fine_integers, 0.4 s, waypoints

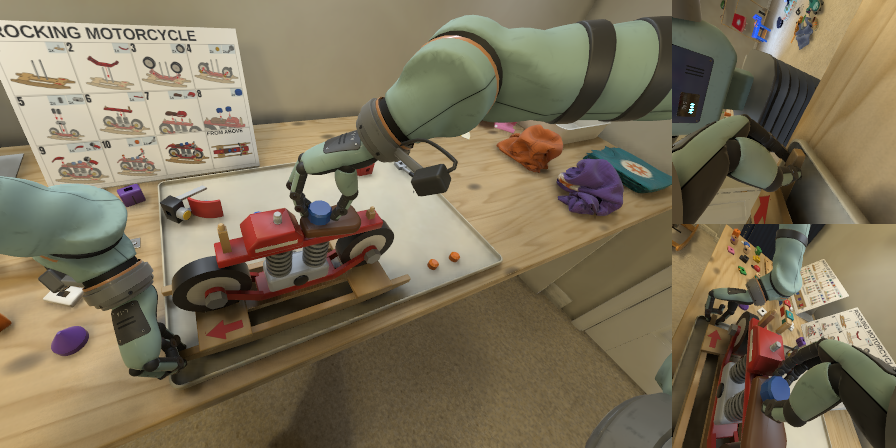R 467 -157 201, 0 1 -100, 59 81 1, 25, tips 13 20 104, 20 57 105, 5 57 105. L 415 52 33, -1 -34 -94, 100 -2 0, 1, tips 13 -31 104, 13 -50 105, 5 -38 53. Base. Head -25 31. Camera 236 -39 454, 58 -37 -73, -41 -90 13
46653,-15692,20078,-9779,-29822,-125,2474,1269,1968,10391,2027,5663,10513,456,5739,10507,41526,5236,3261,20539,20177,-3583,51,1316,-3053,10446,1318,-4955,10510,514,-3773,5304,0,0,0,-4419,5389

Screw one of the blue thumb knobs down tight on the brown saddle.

46653,-15692,20078,-5714,-30833,-21,3209,1273,1481,10396,2035,6260,10535,456,6273,10523,41471,5243,3248,20511,20179,-3524,0,1482,-4758,9865,1621,-3488,9954,510,-3773,5291,0,7,3,-4415,5389
